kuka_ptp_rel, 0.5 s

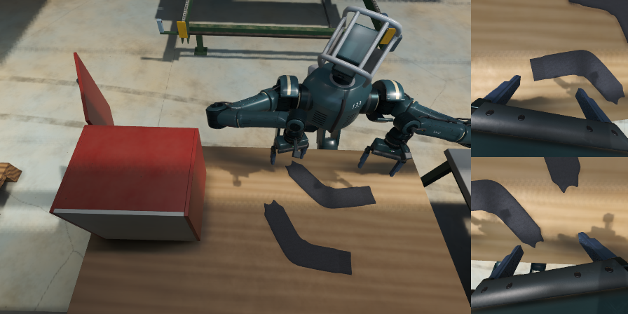R joints 105 60 -72 131 -70 104 -121, 323 -210 968, 13 4 -99, 27 -96 0, 110. L joints 107 48 -75 133 97 -95 72, 354 135 973, 35 -10 -93, -25 -97 1, 110. Torso joints 252. Base. Camera 821 -413 1819, -50 0 -87, -4 100 2

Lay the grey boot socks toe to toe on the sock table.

R: PTP_REL {A1 -2.29, A2 0.43, A3 -0.68, A4 -2.36, A5 -3.38, A6 -1.03, A7 -4.72}
R: GRIP(69.3)
L: PTP_REL {A1 -1.96, A2 -3.54, A3 -2.16, A4 -5.32, A5 -4.29, A6 0.92, A7 -1.91}
L: GRIP(65.6)
